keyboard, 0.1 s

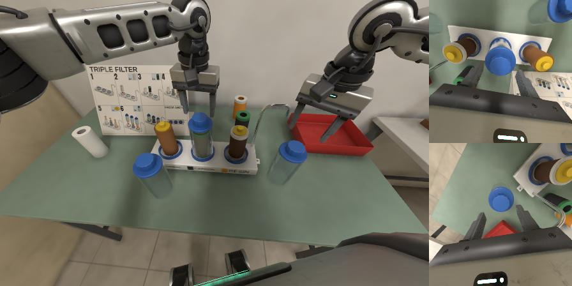R 238 248 269, 0 100 0, -78 0 63, 66. L -46 250 356, 0 100 0, -98 0 20, 70. Base. Head -12 48. Camera 490, 0 74 67, 100 0 0

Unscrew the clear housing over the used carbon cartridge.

L> f8
